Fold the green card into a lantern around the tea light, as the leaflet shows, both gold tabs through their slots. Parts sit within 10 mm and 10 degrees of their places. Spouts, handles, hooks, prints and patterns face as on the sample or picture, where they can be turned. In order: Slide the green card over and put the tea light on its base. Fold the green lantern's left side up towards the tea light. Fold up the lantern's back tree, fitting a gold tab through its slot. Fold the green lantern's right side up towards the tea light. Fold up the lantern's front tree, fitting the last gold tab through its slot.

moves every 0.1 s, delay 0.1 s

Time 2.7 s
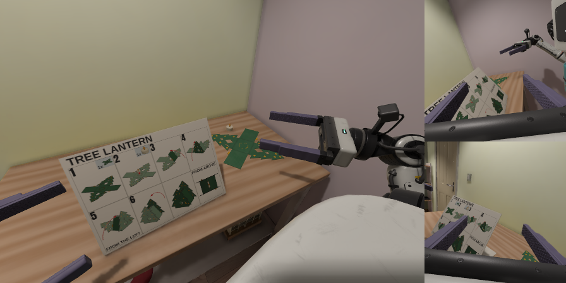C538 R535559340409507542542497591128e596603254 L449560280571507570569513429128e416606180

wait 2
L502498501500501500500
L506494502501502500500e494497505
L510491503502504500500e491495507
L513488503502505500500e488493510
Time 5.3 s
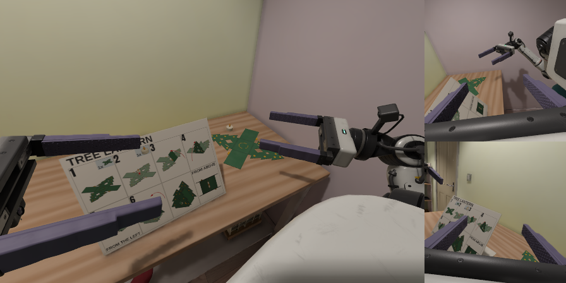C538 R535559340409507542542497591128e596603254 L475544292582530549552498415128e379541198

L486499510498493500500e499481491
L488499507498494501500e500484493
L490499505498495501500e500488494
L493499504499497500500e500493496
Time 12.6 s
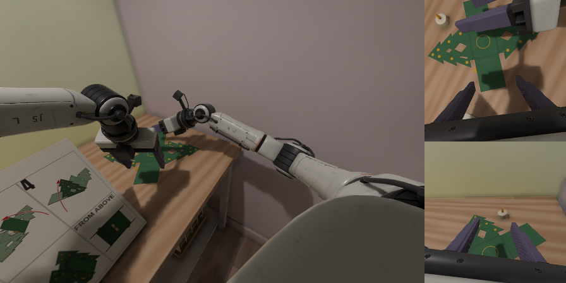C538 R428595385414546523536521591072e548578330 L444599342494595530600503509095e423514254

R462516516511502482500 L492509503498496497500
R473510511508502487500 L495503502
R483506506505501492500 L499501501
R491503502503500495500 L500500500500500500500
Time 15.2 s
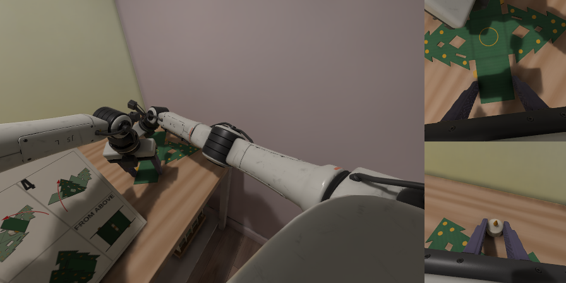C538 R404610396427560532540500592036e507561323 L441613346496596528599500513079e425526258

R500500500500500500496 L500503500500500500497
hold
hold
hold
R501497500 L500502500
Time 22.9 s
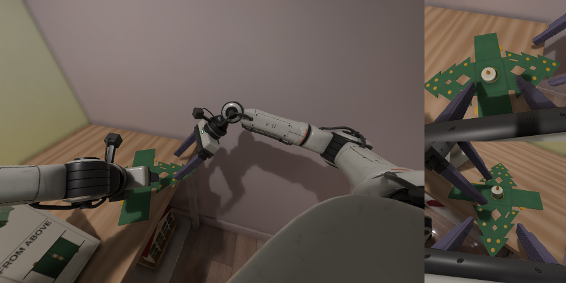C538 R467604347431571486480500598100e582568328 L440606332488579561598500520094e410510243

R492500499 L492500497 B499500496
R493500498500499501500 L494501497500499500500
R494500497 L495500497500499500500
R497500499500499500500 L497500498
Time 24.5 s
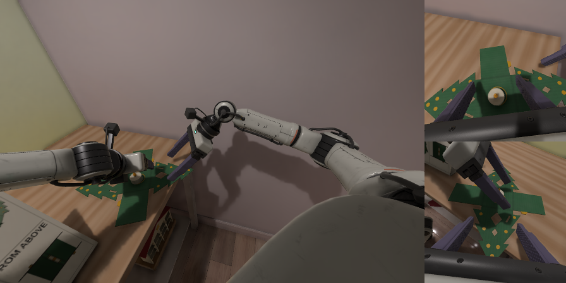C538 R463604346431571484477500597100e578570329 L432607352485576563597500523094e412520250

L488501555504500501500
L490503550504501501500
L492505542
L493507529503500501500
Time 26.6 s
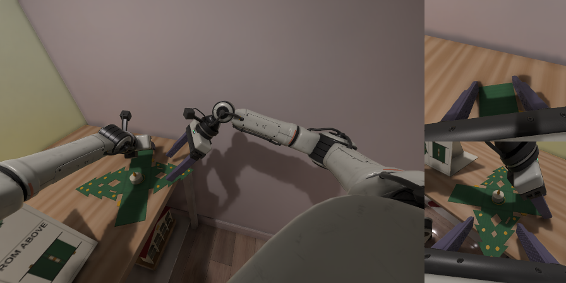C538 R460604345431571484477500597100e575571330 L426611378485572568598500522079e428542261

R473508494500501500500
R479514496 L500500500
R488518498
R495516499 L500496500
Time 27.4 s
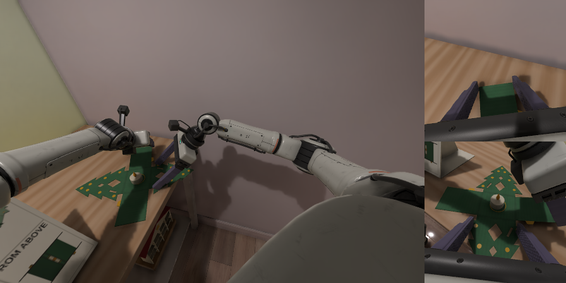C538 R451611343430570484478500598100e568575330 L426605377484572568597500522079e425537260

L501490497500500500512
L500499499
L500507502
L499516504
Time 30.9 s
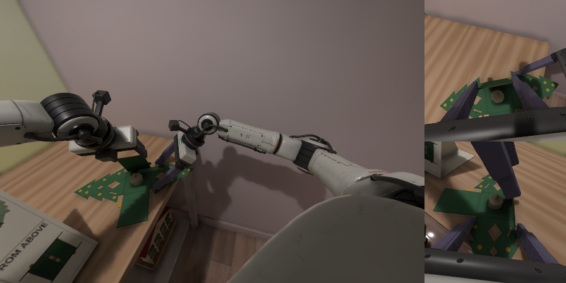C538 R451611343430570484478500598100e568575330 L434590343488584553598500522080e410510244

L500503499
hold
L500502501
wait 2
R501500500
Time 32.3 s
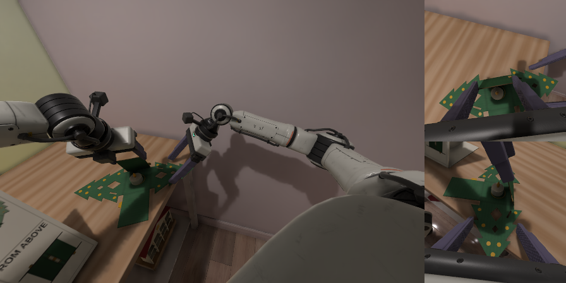C538 R466609347436575483475500597100e578570329 L433590342491585552597497522079e407511242

R505505502 L497501501501500497500
R502503501
hold
hold
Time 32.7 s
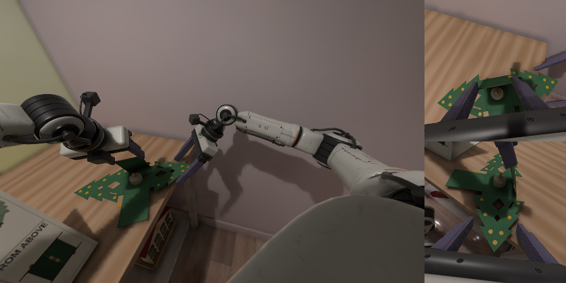C538 R469611347436575483474500597100e580569329 L433590342493584553597494522079e406512241

R499500500500500500475
hold
hold
hold
hold
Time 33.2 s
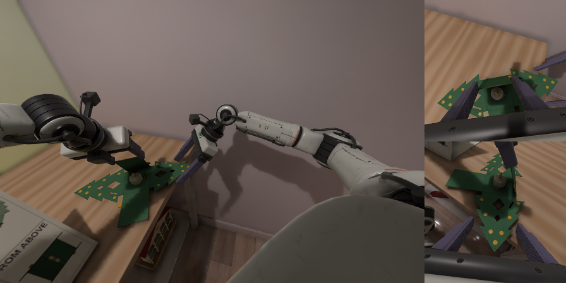C538 R468610348436575483475500597078e580569329 L433590342493584553597494522080e406512241

hold
R500501500
R500501500500499500495
hold
hold
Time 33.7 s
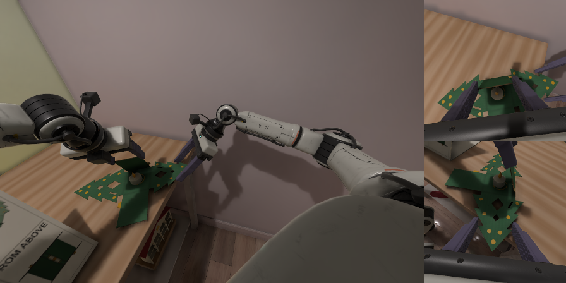C538 R468611348436575483474500597078e580570329 L433590342493584553597494522079e406512241

R500499499500500500500 L500502502499500500500
R500497499499500501500 L501502502499500501500
R499492500499500503500 L502503502499499503500
R497488499499500505500 L503503502499499504500
R494483498499500504500 L502503502499500503500
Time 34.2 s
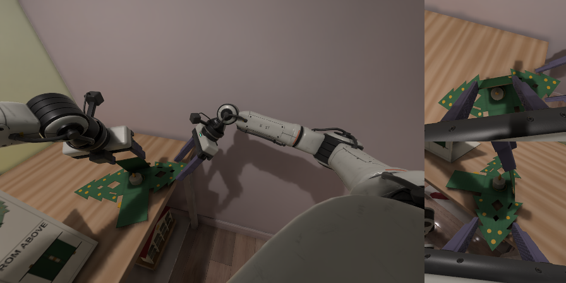C538 R468608347434573483474500597078e581569328 L434590342490585552598498522079e409511243

R491478497499500502500 L501503502
R487474496
R484476495 L500502501500499500500
R481479495
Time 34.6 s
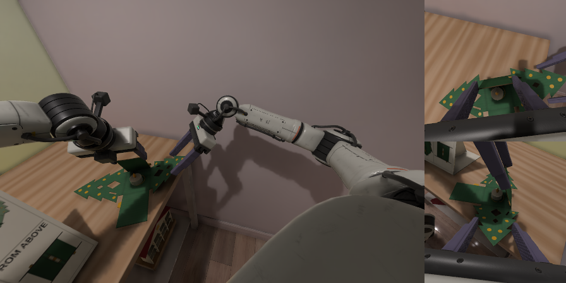C538 R464598346432571482475500597078e576567331 L434591342489585552598500522079e410511244

R479481494
R480486495 L500502502
R484491495
R489495497500500501500
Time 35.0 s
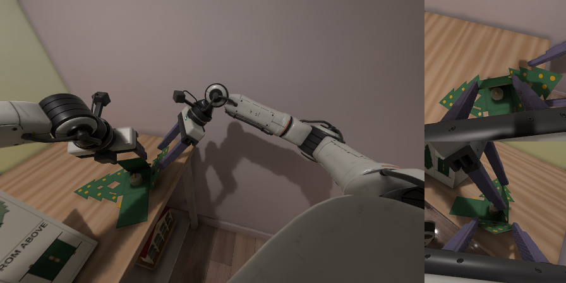C538 R456591344432571482475500597078e568567334 L434591342488585551598500522079e410511244

R492497498
R496499499
hold
hold
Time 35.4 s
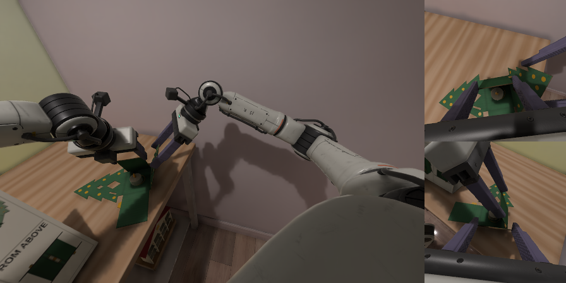C538 R453589343432571482475500597078e566567334 L434591342488585551598500522079e410511244

R498500499
R496499498 L500502501501500500500
R492498497
R489497496 L500502501
R489498497
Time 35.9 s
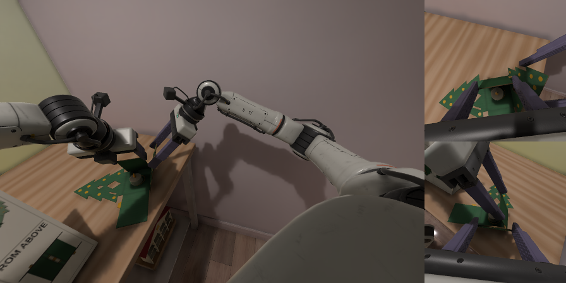C538 R450588343432571483475500597078e564567334 L434591342488584552598500522079e409510243

R491499497 L500502501501499500510
R495500498 L500502501500500500505
R498500499 L500502502500500500500
hold
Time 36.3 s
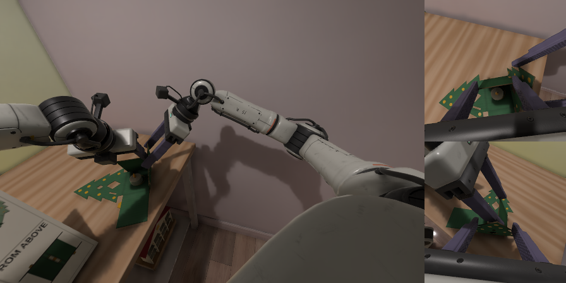C538 R447588342432571483475500597078e561567335 L434591342488584552598500522079e409510243

hold
hold
hold
hold
hold
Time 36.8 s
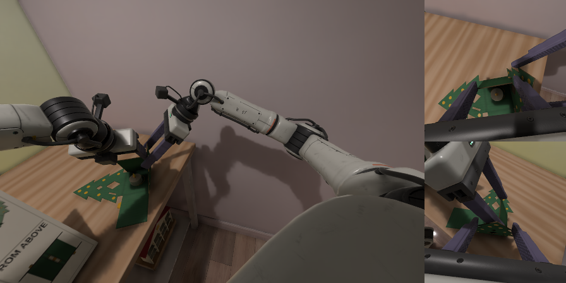C538 R447588342431571482475500597078e561567335 L434591342488584553598500522084e410511243

L500500500500500499500
L500500499500501498500
L501498498501504494500
L502496497502506490500
L501495497503507489500
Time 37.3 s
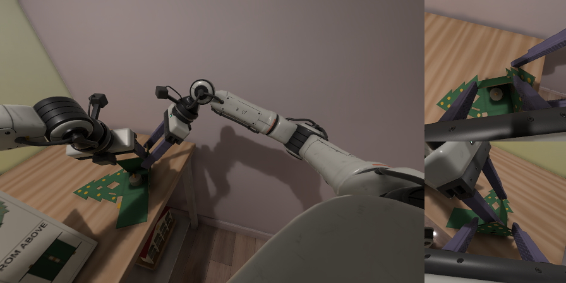C538 R447588342431571482475500597078e561567335 L435591342496584554598493518085e404513240

L499496496503507489473
L495498497502505493500
L491501498501503497500
R499501500 L493501499500501499500
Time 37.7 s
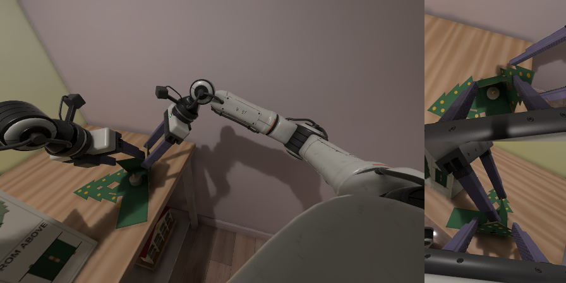C538 R447588342431571482475500597078e561567335 L433589340511582556598480509084e397518234

R498500500 L496501500
R496500499
R493500498
R491500497
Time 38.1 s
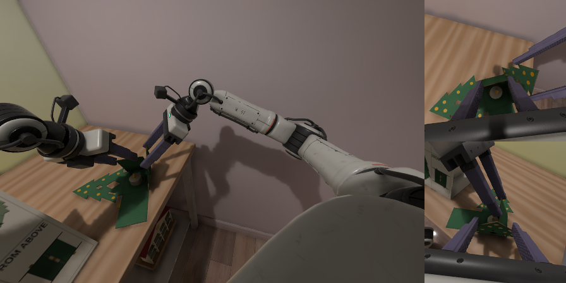C538 R446588341432571482475500597078e560567335 L432590340512582556598480509058e397519234

R490501497
R492501498 L500500500
R495501499
hold
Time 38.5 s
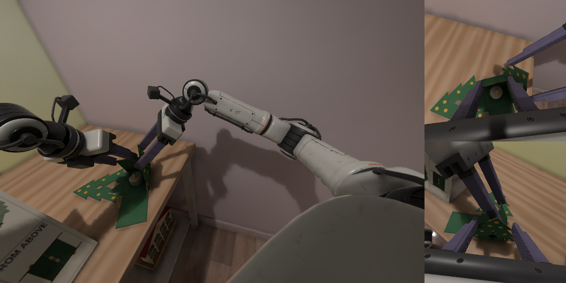C538 R443587340432571482475500597078e557567335 L431590340512582556598480509058e397518234

hold
L501496495
L500493489
R500500500 L501490479e493487483
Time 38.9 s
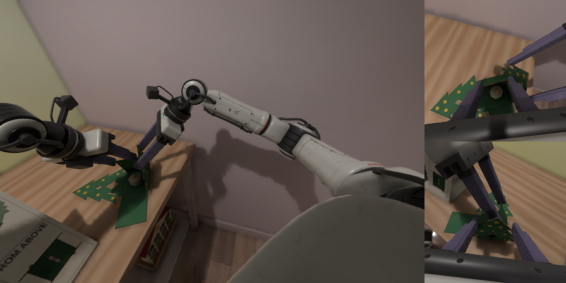C538 R442587340432571482474500597078e557567335 L431589338512582556598480509058e395517232

L503489469
L506493460
R501500501 L510499455500500500465
L514507454501499501500
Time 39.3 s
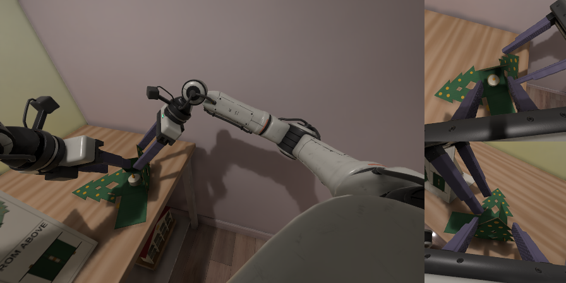C538 R442587340431571482475500597078e557567335 L433585324512581557598480509058e391511219

L517513454502498502500
R500500501499500500500 L521520457504496505500
R500499502498500500500 L524525463506495507500
R500498504496500500500 L526529473509493509500
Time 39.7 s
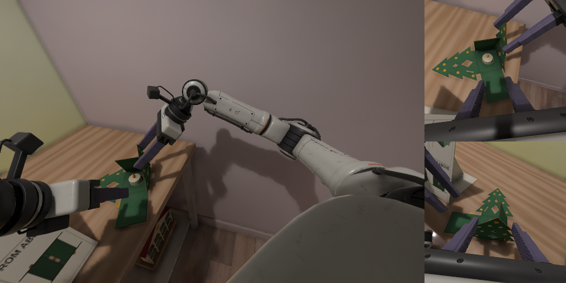C538 R443587341431570482475501597078e557567335 L442592304504579562598485512028e389511215

R500498506494500500500 L527529484511492510500
R500498507493500500500 L525526494512492509500e526537561
R500498507493500500500 L519525500511493508500e531537555
R499498505495501499500 L513520502507495506500
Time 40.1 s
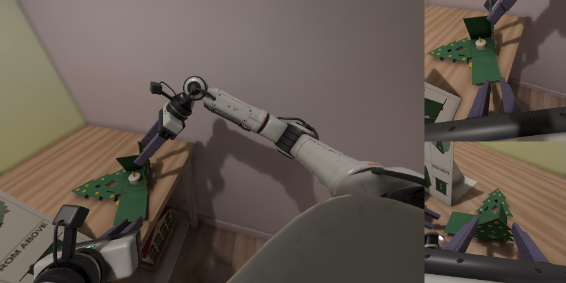C538 R443586343432568474474510596078e554567335 L453605297486567573598497521023e398527239

R499499503497501499500 L507514503504497504500
R500500501499500500500 L503508502
L500504500
L499502500500500500500
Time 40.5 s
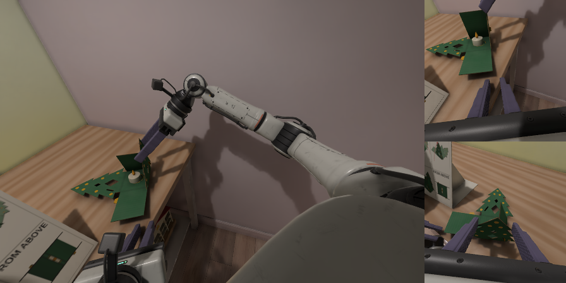C538 R443586344432568472475514596078e553566336 L456610298480562576597500525023e403533245

hold
hold
hold
L499499504
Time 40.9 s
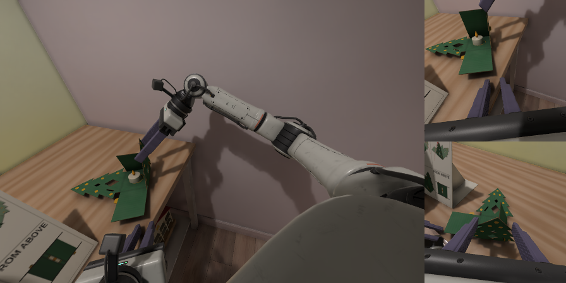C538 R443586344432568472475514596078e553566336 L456611298480562576597500525023e403534245

L498500509500499500500
L497500513
L497500515
L497497512
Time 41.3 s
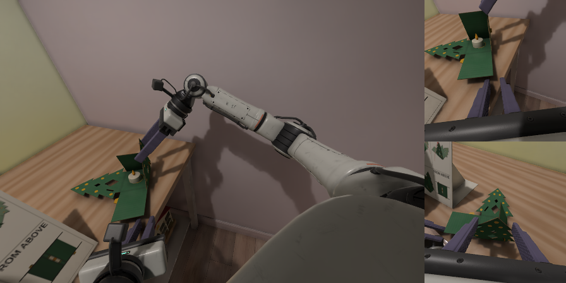C538 R443586344432568472475514596078e553566336 L455611304479562576597500526023e403533245

R500500499501500500500 L498493507e501491499
R500501497503500500500 L498488507
R500502494505500500500 L498484509
R500503493507500500500 L496482514
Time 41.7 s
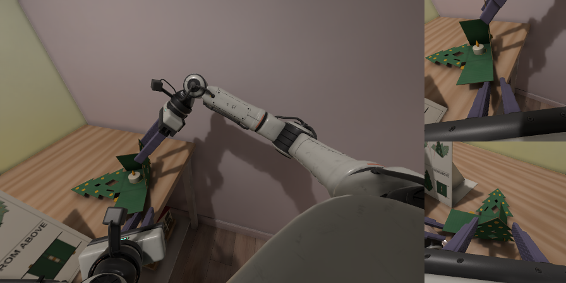C538 R443586343432569476475509596078e555566336 L454605307480562576597500526023e402528243

R500503492508499500500 L495480518
R500503494506499500500 L495482521e498483495
R500502496504500500500 L494484522
L495488520
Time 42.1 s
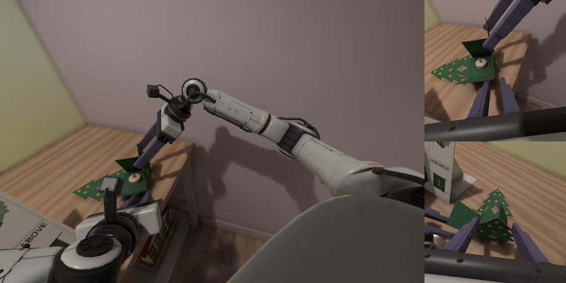C538 R443587341432571482475500597078e557567335 L451598316480562576597500526023e402522242

R500500500500500500510 L496492517
R500500500499500500506 L497495512
R500500500 L498498508
L498499505
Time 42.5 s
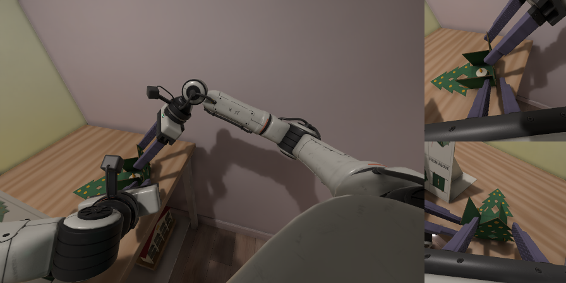C538 R443587340431571482475500597088e557567335 L450595322480562576597500526023e402521241

R500500500500499499500 L499499504
R501499500497496499500 L499499504
R502498499493493498500 L499499504
R502498499491491498500 L499500504
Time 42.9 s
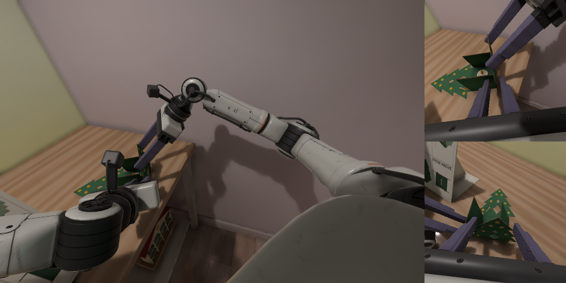C538 R443587341433571477471504596084e556566336 L449595324480562576597500526023e402521241

R502498498492492498500 L499500504
R501498499496495499500 L498501506
L498502509e502499502
R500500500500500500500 L497504514e504500504
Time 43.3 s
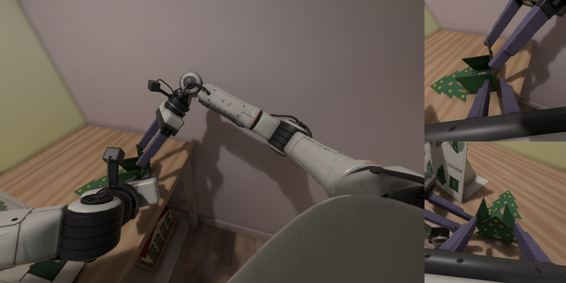C538 R444586340438570464462513592084e550565336 L448595327480562576597500526023e403521242

L496505517500500500487
L496507515
L497507512
L498505508
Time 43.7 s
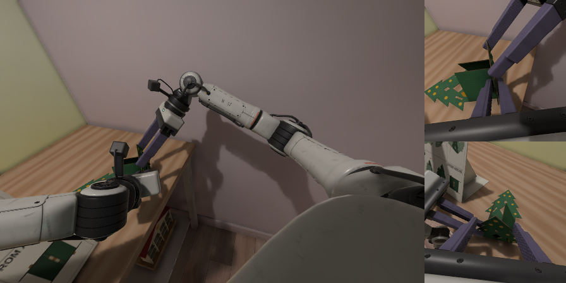C538 R444586340438570464462513592084e550565336 L447598333480562576597500526009e404524244

L498503505
L499502502
hold
hold
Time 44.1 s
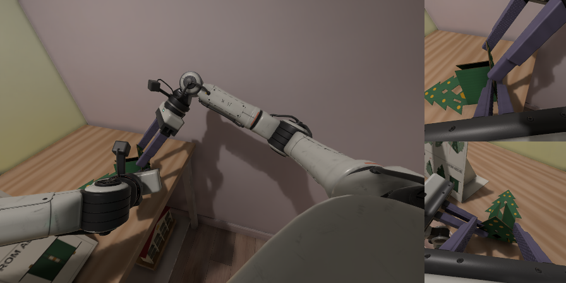C538 R444586340438570464462513592084e550565336 L446599335480562576597500526009e404525245

L500500500500500500497
hold
hold
L500500500500500500497
hold
